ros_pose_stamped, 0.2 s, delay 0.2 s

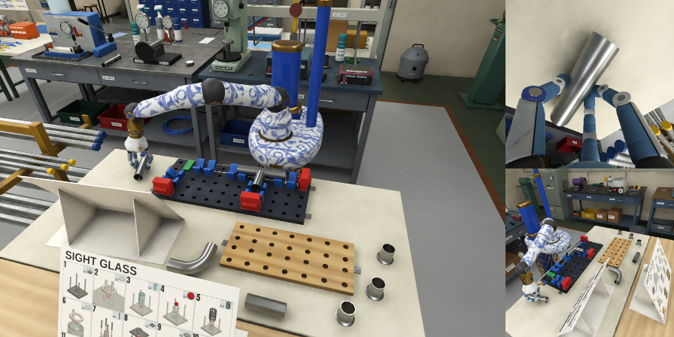R 381 -543 31, 6 -18 -98, 30 -93 19, 24, tips 0 -44 152, 7 4 147, -7 4 147. Base. Camera 1297 224 818, -77 -21 -60, -25 97 -1
pose: {position: {x: 0.3812, y: -0.5431, z: 0.0306}, orientation: {x: 0.983, y: 0.157, z: 0.017, w: 0.092}}
gripper: {position: 0.0243}
thumb: {thumb_x: 0.0000, thumb_y: -0.0440, thumb_z: 0.1516}
index: {index_x: 0.0072, index_y: 0.0038, index_z: 0.1472}
middle: {middle_x: -0.0074, middle_y: 0.0037, middle_z: 0.1466}
base: {forward: 0.0000, left: 0.0000, turn_left: 0.000}

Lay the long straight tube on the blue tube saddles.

pose: {position: {x: 0.3814, y: -0.5433, z: 0.0557}, orientation: {x: 0.983, y: 0.156, z: 0.017, w: 0.093}}
gripper: {position: 0.0094}
thumb: {thumb_x: 0.0000, thumb_y: -0.0204, thumb_z: 0.1472}
index: {index_x: -0.0015, index_y: -0.0122, index_z: 0.1383}
middle: {middle_x: 0.0019, middle_y: -0.0124, middle_z: 0.1371}
base: {forward: 0.0000, left: 0.0002, turn_left: 0.000}
